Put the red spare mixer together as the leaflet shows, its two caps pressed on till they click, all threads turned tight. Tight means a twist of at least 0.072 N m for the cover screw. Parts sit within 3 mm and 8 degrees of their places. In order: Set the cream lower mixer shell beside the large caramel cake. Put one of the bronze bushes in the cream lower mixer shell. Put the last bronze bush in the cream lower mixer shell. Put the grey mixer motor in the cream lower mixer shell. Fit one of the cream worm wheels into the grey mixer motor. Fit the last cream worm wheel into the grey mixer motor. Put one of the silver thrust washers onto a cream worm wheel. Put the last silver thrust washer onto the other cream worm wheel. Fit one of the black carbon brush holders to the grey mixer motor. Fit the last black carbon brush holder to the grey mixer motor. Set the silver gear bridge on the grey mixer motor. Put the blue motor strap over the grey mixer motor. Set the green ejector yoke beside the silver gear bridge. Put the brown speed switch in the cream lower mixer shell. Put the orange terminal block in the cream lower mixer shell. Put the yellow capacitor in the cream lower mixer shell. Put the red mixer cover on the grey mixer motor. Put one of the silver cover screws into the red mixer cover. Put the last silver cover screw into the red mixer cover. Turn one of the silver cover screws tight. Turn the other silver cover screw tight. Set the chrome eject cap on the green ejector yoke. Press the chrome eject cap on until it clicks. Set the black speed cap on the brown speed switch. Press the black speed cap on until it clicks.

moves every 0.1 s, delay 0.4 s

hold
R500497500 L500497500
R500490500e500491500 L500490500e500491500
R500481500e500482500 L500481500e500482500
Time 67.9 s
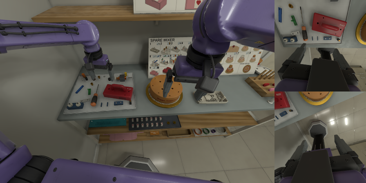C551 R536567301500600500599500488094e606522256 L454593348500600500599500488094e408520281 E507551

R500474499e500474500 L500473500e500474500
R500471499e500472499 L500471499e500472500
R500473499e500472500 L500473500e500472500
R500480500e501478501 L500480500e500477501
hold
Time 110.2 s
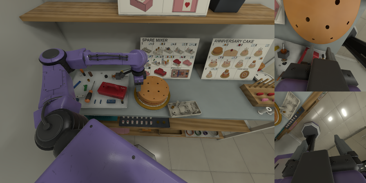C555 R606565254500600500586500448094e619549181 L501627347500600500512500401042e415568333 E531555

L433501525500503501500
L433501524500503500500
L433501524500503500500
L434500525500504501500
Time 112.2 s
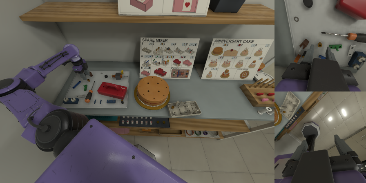C555 R606565254500600500586500448094e619549181 L401642384501600500492500400042e386576303 E531555

hold
L500505500499500500488
L501510500
L501514500
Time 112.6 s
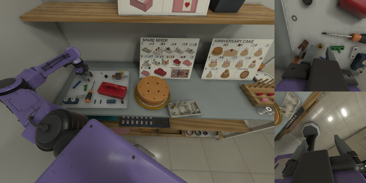C555 R606566254500600500586500448094e619549181 L401647385500600500492500400042e386577303 E531555

L500515500
L500511500
hold
hold
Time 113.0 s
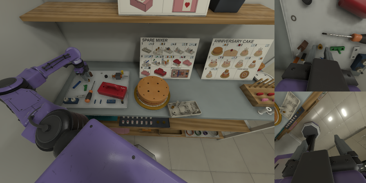C555 R606566254500600500586500448094e619549181 L401648385500600500492500400030e386576304 E531555

L500500500500500500470
hold
hold
hold
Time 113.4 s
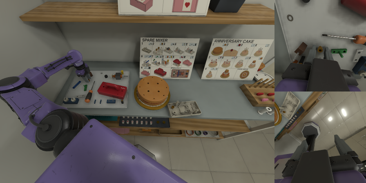C555 R606565254500600500586500448094e619549181 L401652385500600499492499400030e387576305 E531555

hold
hold
hold
hold
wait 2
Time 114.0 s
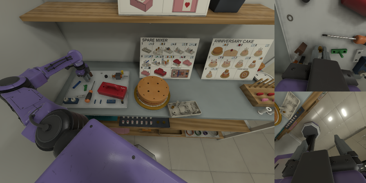C555 R606566254500600500586500448094e619549181 L401652385500600499492499400016e387576305 E531555

L500494500
L501486499
L503472499
L507459497500502500500
L516449493500506500500e494496491
L527445487500510500500
L541452481500513501500
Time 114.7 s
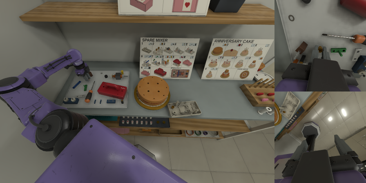C555 R606566254500600500586500448094e619549181 L401650385500600500492500400016e386576304 E531555

L552463477500514500500
L560476474499514500500
L564486472499514500500
L567494471499514500500
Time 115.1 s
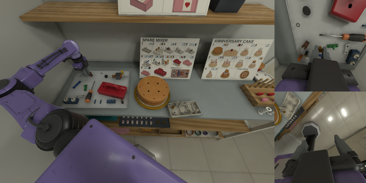C555 R606565254500600500586500448094e619549181 L405635383500600500487500401016e385576301 E531555

L568498470499515500500
L568500470499515499500
L568501469499515499500
L568501470499514499500
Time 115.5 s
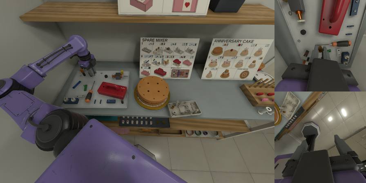C555 R606565254500600500586500448094e619548181 L423625375500600501472500404016e384575301 E531555

L568501470500514500500
L567500470500514500500
L567500470500515499500
L567500470499515499500
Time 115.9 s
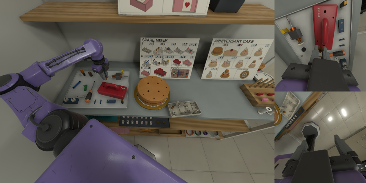C555 R606565254500600500586500448094e619548181 L449625364499600500454500411016e387574306 E531555

L567500470499514499500
L567500470499514499500e544491537
L567500470500514499500e551493536
L567500470500515499500
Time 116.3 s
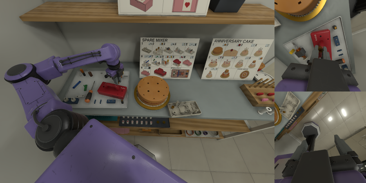C555 R606565254500600500586500448094e619549181 L468625356499600500442500419016e394571316 E531555

L567500470500515499500
L567500470500514499500
L567500470500514499500e566495522
L567500471500514499500e567498517
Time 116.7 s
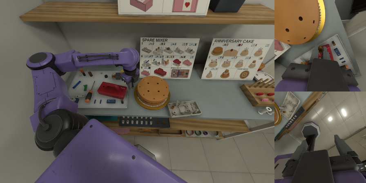C555 R606565254500600500586500448094e619549181 L493625345499600500428500431016e409568329 E531555

L568500471499514499500e571498511
L568500471499514499500e572498505
L568500470500514499500e570501500
L567500470500515499500e571502494
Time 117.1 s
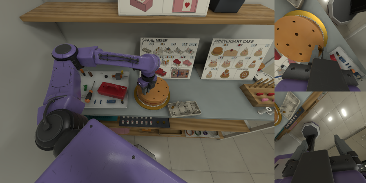C555 R606566254500600500586500448094e619549181 L515625335499600500417500444016e429565338 E531555

L566502471500515499500e569504489
L561510474500514499500e563512486
L553520477500512499500
L537528484500509499500
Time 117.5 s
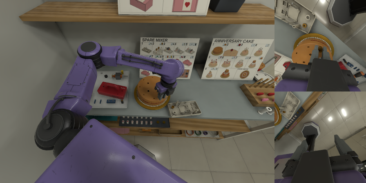C555 R606565254500600500586500449094e619548181 L535625327499600500410499456016e453564341 E531555

L521529491500506499500
L509521497
hold
hold
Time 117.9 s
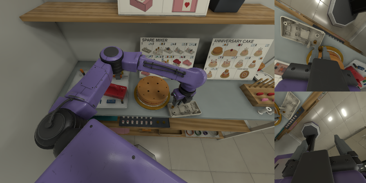C555 R606566254500600500586500448094e619548181 L557629317499600500404499473016e474567337 E531555

hold
hold
L499510501
L498519503e500513500
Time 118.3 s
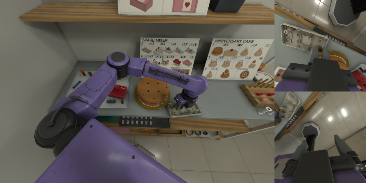C555 R606565254500600500586500449094e619549181 L561635315500600500403500477016e480571335 E531555

L498528503e499518500
L499530502e501518499
L499527501e500516499
L500521499
L500514499
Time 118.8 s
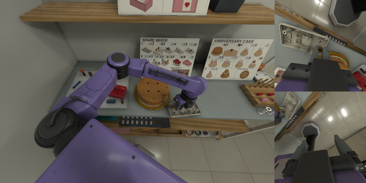C555 R606566254500600500586500448094e619549181 L561638316500600500403500477016e480573335 E531555

L501509498
L501506498
L501504497
L500504498
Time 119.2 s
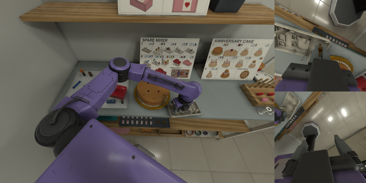C555 R606566254500600500586500448094e619549181 L560647316500600500403499477016e480578335 E531555

L500503499
hold
hold
hold
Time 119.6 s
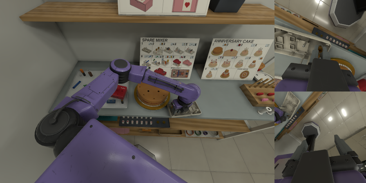C555 R606565254500600500586500448094e619549181 L561649315500600500403500477016e480580334 E531555

L500501500
L500503500
L500505500
L500505501
hold
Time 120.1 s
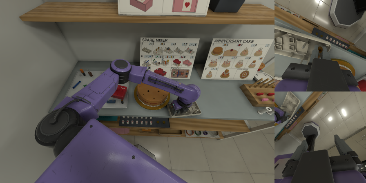C555 R606566254500600500586500448094e619549181 L561650315500600500403500477016e481580334 E531555

hold
hold
L499500500500500500510
L499500500500500500506
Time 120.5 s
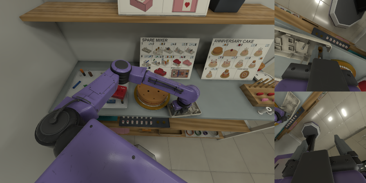C555 R606566254500600500586500448094e619549181 L561652315500600500403500477016e481581334 E531555

hold
L500500500
L500498500
L500489500
L500477500e498490502
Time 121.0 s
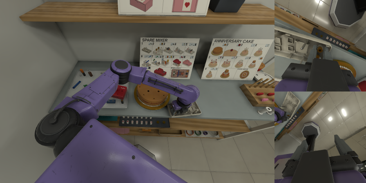C555 R606566254500600500586500448094e619549181 L561652315500600500403500477022e481581334 E531555

L500465500e499484502
L499457500e497478503
L495453504500497500500e493474504
L488454509500493500500e486472506
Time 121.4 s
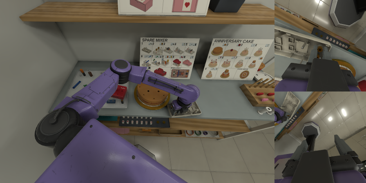C555 R606566254500600500586500448094e619549181 L561650315500600500403500477022e481580334 E531555

L474462520500488500500e470476511
L460474531500484500540e455482514
L449486540500482500540e446487514
L444494544500481501528e440494512
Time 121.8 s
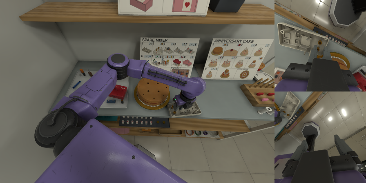C555 R606566254500600500586500448094e619549181 L560636316500600500403500475022e479574335 E531555

L443498544500480501500
L443500544499480501500
L443501544500480501500e442500500
L442501544500480501500e442501496
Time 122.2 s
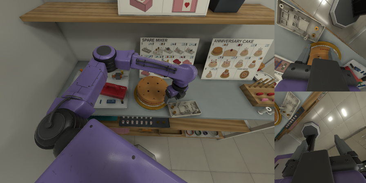C555 R606566254500600500586500449094e619549181 L547628326501600500409501458067e467567339 E531555

L442501544500480500500e446503493
L442501544500480500500e448503490
L443501544500480501500e452503488
L443501544500480501500e458504487
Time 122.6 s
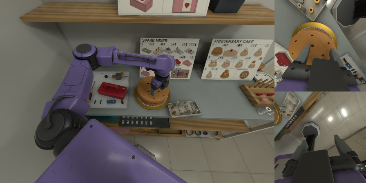C555 R606566254500600500586500448094e619549181 L531628339500600500419500441068e447566341 E531555

L444500545500480501500e462503486
L443500544500480500500e464504485
L443500544500480500500e468504485
L443500544500480500500
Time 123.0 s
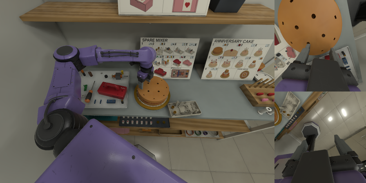C555 R606565254500600500586500449094e619549181 L509628355500600500437500422068e429567338 E531555

L443500544500480501500
L444500544500480501500
L444504544500480501500
L446510542501480500500
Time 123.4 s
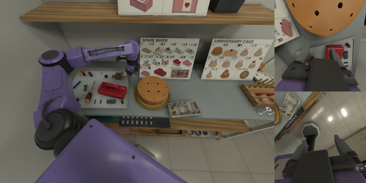C555 R606566254500600500586500448094e619549181 L490628370501600500457500410068e416568333 E531555

L452523537501481500500
L462534529501483500500e497511499
L475537519500488501500e501512501
L487533510
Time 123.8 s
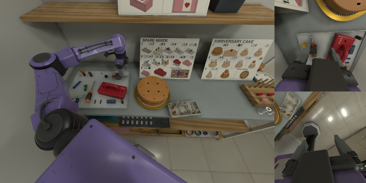C555 R606566254500600500586500448094e619549181 L472629385500600499479499402068e410569330 E531555

L496522504
hold
L500504500501500500500
hold
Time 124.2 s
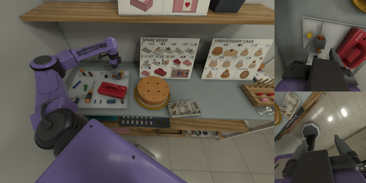C555 R606565254500600500586500449094e619548181 L460638394500600499497499400068e409571329 E531555

hold
hold
L500507499500500500488
L500515498
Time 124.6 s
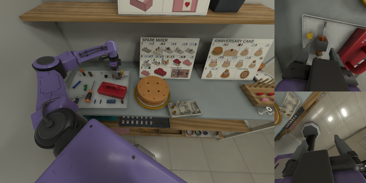C555 R606565254500600500586500448094e619548181 L459642395500600500498500400068e409572329 E531555

L499521498
L499522498
L499516499
hold
hold
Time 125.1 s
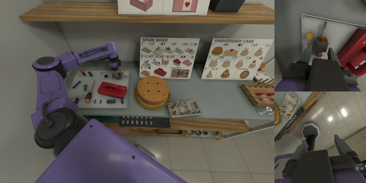C555 R606565254500600500586500448094e619548181 L459644395500600500498500400056e409573329 E531555

L500501499500500500460
L500500499500500500460
L500500500500500500460
L500500500500500500490
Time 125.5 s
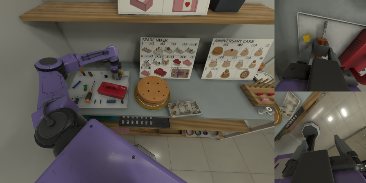C555 R606565254500600500586500448094e619548181 L459650394500600500498500400056e410574330 E531555

L500500500500500500490
L500500500500500500490
hold
hold
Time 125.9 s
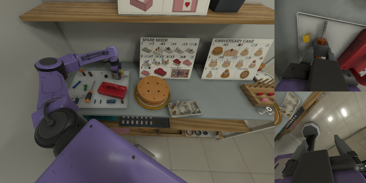C555 R606565254500600500586500448094e619548181 L459650394500600500498500400044e410574330 E531555

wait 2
L500494500
L500487499
L502471499500502500500
L506457496500506500500
L515447491500516500500
L524445485500527500500
L535451478500535500500e503492502
L544461473500538500500
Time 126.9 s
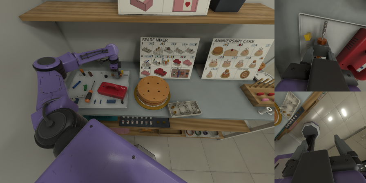C555 R606565254500600500586500448094e619548180 L459645394500600500497500400044e409573329 E531555

L551473469500539500500
L555483466500540500500
L557491465500540500500
L558495464500539500500e526499514
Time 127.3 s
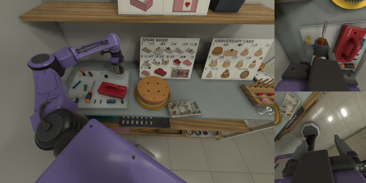C555 R606565254500600500586500448094e619548181 L467629389500600500468500405044e408569329 E531555

L558498464500539499500e528501514
L557499464499539499500e531501514
L557499464499539500500e535501514
L557499464500539500500
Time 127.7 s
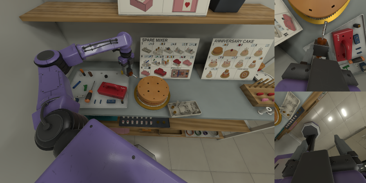C555 R606565254500600500586500449094e619549181 L485624378499600500429500430044e414568332 E531555

L558498464500539500500
L557498464500539499500
L557498464500539499500e546503508
L557499464500539499500e548506506
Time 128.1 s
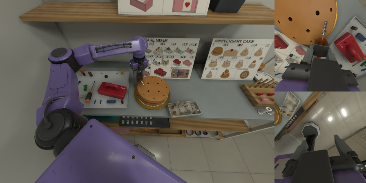C555 R606565254500600500586500448094e619549181 L505624366500600500405500468044e424568337 E531555

L557499465500538500500e551507503
L557498465500538500500e554506500
L557499464500538500500e554509497
L557498464500539499500
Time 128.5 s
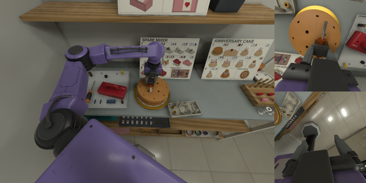C555 R606565254500600500586500448094e619548181 L524623355500600500401500513044e439567341 E531555

L557499464500539499500
L557499464500539499500e557508485
L557500465500539499500e557510480
L557501465500539499500e558511475
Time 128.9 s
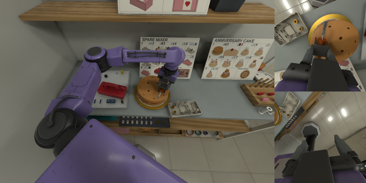C555 R606565254500600500586500448094e619548181 L540623344499600500413499550044e457570341 E531555

L553509468500538499500e551515473
L546518471500535499500e545519472
L531526480500526499500e532522478
L518527489500517500500
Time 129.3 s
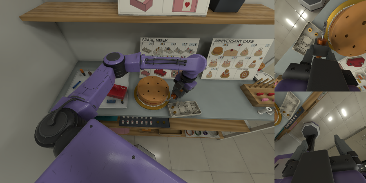C555 R606565254500600500586500449094e619548181 L562623331500600500449500586044e476573337 E531555

L507520496
L502511500
L499503501501501499500
hold
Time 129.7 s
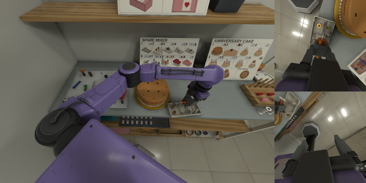C555 R606565254500600500586500448094e619548181 L576628323500600499482501598044e492579328 E531555

L499499500
hold
L501500501
L502502501500500499500
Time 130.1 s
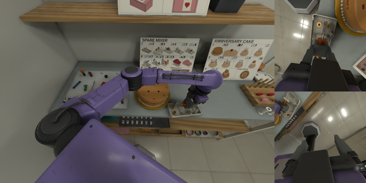C555 R606566254500600500586500449094e619549181 L578634321500600500489500599044e494582326 E531555

L502506501
L502513500
L500519500
L500523500
L500521500
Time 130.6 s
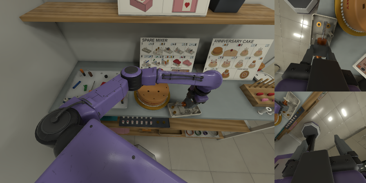C555 R606566254500600500586500448094e619549181 L578635322501600500490500599044e494582326 E531555

L500518500e499513497
L499513500e497509499
L498508499e497507500
L497505499
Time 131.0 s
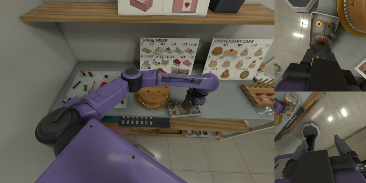C555 R606566254500600500586500448094e619549181 L578640322501600500490500599044e494585325 E531555

L497503499
L497503499
hold
L499501500
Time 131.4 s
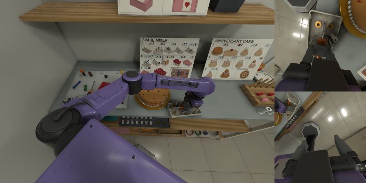C555 R606565254500600500586500449094e619549181 L578646322501600500490500599044e493588325 E531555

hold
hold
hold
L500500500
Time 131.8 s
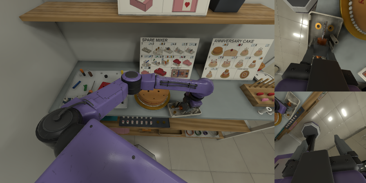C555 R606565254500600500586500448094e619548181 L578647322501600500490500599044e493589325 E531555

L500502500
L500504500
L500504499
hold
hold
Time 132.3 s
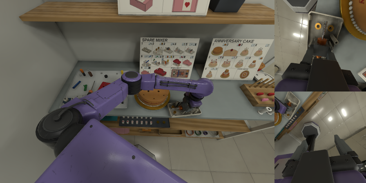C555 R606565254500600500586500449094e619548181 L578647322501600500490500599044e493589325 E531555

hold
L500499500
hold
hold
